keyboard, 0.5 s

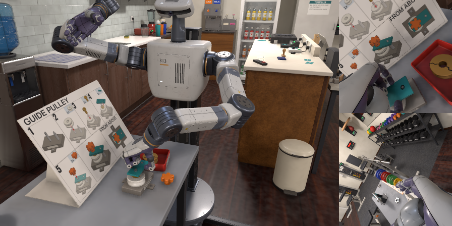R -271 69 874, 33 20 -92, -89 38 -23, 96, tips 15 -12 123, 21 106 124, 4 106 125, -13 107 122, -28 104 102. L -99 500 719, 1 100 4, 94 0 -33, 22, tips 17 -21 107, 17 -72 107, 7 -45 63, -10 -43 56, -22 -42 51. Camera 553, 0 39 92, 100 0 0

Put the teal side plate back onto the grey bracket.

L> f3 x15 index 0 -2 2
